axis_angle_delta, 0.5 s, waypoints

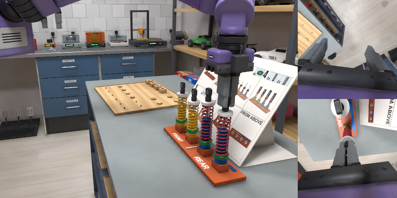R 132 -824 1019, 0 0 -100, 75 -66 0, 8. L 490 166 1153, 0 0 -100, 0 100 0, 94. Base. Camera -474 -966 1220, 82 48 -31, 50 -86 0

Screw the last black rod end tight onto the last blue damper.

right position: 0.0 0.0 0.0; rotation: -0.03 -0.08 -1.00 0.3; gripper: 3.1
base: 0.0 0.0 0.0
